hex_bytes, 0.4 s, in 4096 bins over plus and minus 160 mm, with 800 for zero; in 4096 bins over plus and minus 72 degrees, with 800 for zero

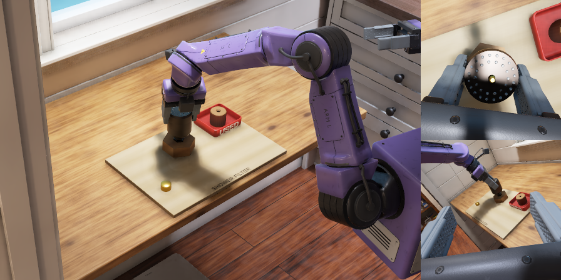R 446 806 1513, -98 10 -14, -11 26 96, 94. L -23 982 1402, -9 93 34, 97 0 24, 59. Base. Camera 1095, 3 60 80, 100 -5 0

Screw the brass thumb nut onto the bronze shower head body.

8008008008008008000008097FC7F38008008002E1800800800
